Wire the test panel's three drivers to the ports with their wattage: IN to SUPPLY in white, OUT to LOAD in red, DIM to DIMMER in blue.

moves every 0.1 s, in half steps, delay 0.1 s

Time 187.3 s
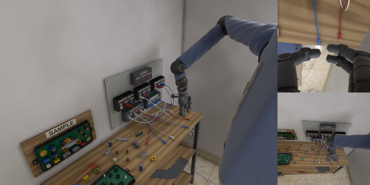C524 R576654505518597513554479582014t500481658i515517660m485517660e640511534

R505576493501490501500
R503570494501490501500e506568503
R502560496
R503552494
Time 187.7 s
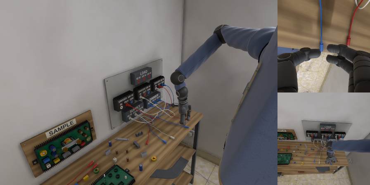C524 R577670504518597514547479586014t500481658i515517660m485517660e638525535

R502542496500498503500e506536500
R502528496e513532496
R500518497e517528498
R499506499e511516498
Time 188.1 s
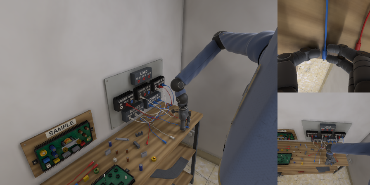C524 R577680504517597514546479586014t500481658i515517660m485517660e638533535

R502504496
Rt500500501
hold
Rt500502501i500497500m500497500
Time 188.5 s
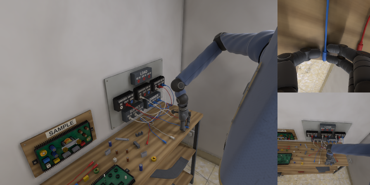C524 R577681504516598514546480586013t500482657i515517660m485517660e639534535

Rt500504501i500495500m500496500
Rt500504501m500500501
Rt500504500i500495500
Rt500504500i500495500m500502500
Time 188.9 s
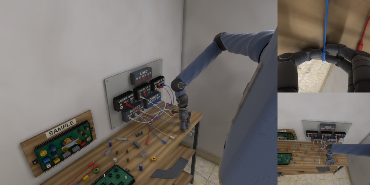C524 R577681504516598514546480586007t500485658i515513660m485515660e639534535

Rt500504500i500495500
Rt500502499i500498499m500497499
Ri500498498m500495498
Rt500502498m500495499
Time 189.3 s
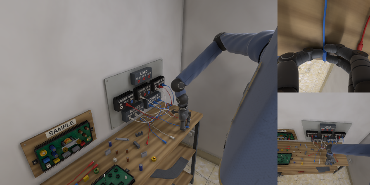C524 R577681504516598514546480586004t500487658i515510661m485517660e639534535

R500488497
R499474499i500496499m500496499
R497458500501504499500
R494444500500512500500t500504498i500496498m500496498
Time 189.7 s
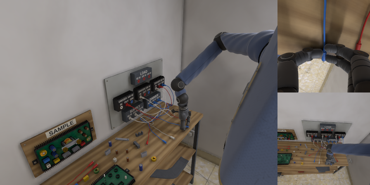C524 R577679504516598514546480586004t500487658i515511660m485515660e639533535

R488432505499526501500i500496498m500495498
R485424511499540501500t500506497i500495497e516464499
R478416515497554500500
R472412517496564501500t500507496i500494497m500494497
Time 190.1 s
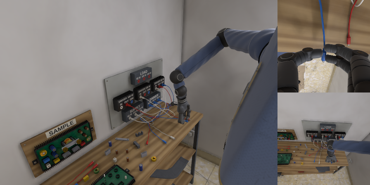C524 R575666506518598511561481577003t500486659i515510660m485515660e643527535

R471416519497568503500
R471420522497572503500t500508496e524470497
R469428523497574503500e521476497
R467434523498574504500t500509495i500493496m500493496e524480497
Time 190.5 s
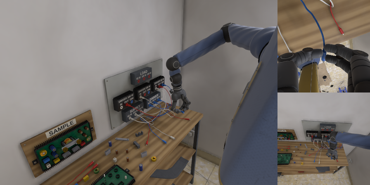C524 R569648510518598499591484538003t500487659i515510660m485515660e647519534

R467440523500574506500
R467444523500576506500t500510494i500492495m500492496
R467450523500578506500
R465456524500578506500i500491495m500491496
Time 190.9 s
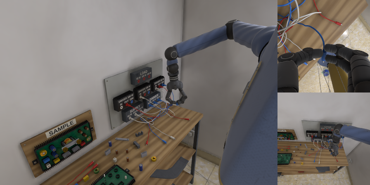C524 R560634516510599489596488476003t500487659i515510660m485515660e654516533

R464462526503578506500t500511493m500490495e519498496
R464466526503578506500e516496496
R464470526503578506500t500512493i500490494e513498496
R464474526504578504500
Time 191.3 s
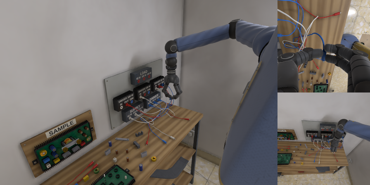C524 R553627522500599487572491431003t500487659i515510660m485515660e656515532

R462480524504578504500t500513492i500489494m500489495
R461484525504580504500
R459490527506580503500t500514491i500488493m500488494e487504504
R459494527507578502500e477498505
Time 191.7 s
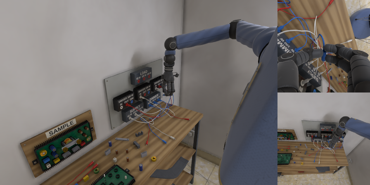C524 R545623528492599492521494402003t500487659i515510661m485514660e657516532

R457498527507578502500t500515490i500487492m500487493e467500506
R456504529507576502500
R456506529506570500500
R461510528504560502500t500516489i500486492m500486493
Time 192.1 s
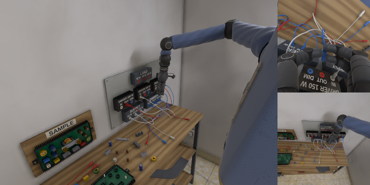C524 R535624535489599502464498407003t500487659i515510661m485514660e649516534

R462512527504542502500
R465512527503524500500t500517488i500485491m500485492
R471510522503512500500e463500501
R478506515t500518487i500484490m500484491
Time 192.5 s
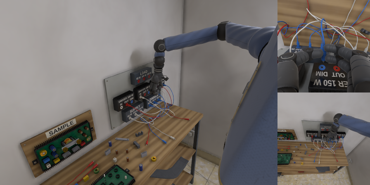C524 R527627543492599507435500424002t500487659i515510661m485514660e638518535

R490500507
hold
Rt500520486
Ri500483489m500483490
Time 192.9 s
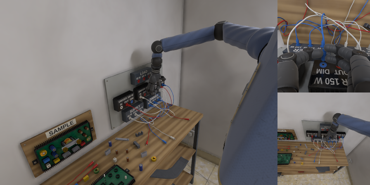C524 R524628545491599508434500425002t500487659i515509661m485514660e635517535

hold
R496498498t500521485i500482489m500482490
R494498500
R494498503500498500500
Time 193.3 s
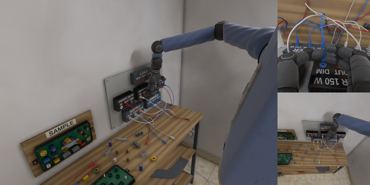C524 R523629545491599508434500425002t500487659i515509661m485514660e635517535

R494498503t500522484i500481488m500481489
R494498503
R494498503
R494498503
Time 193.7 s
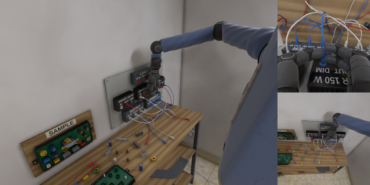C524 R522629547491599508434500425002t500487659i515509661m485514660e633517535

R493498501
R491496503
R493494504500500500500
R490492507
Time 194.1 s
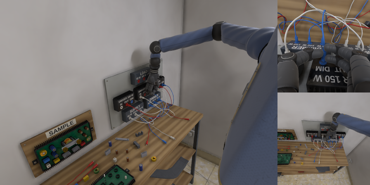C524 R521629547492599508434500425002t500487659i515509661m485514660e632517535

R487492509
R484490512
R483490511t500523483i500480487m500480488
R484490509
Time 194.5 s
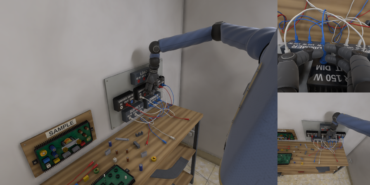C524 R520629549492599507434500424002t500488660i515509661m485514661e631518535

R484490509
R481492512
R478492515
R499498499500500500500
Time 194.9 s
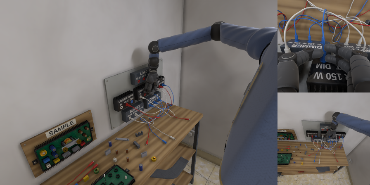C524 R520629549492599507435500424002t500488660i515510661m485514661e629518535

hold
hold
hold
hold
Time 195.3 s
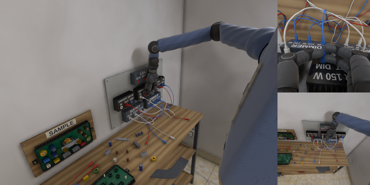C524 R520629549493600507435500424002t500488660i515509661m485514661e629518535

hold
R500496497
hold
hold
hold
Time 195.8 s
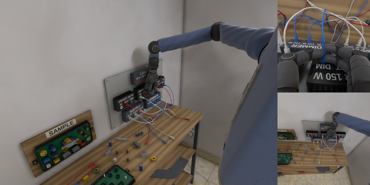C524 R520629549492599507435500424002t500488660i515509661m485514661e630518535

R502496496
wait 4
Rt500521484i500482488m500482489
Rt500511491i500492494m500490494
Rt500499497i500503498m500499498
Rt500494499i500508499m500503499
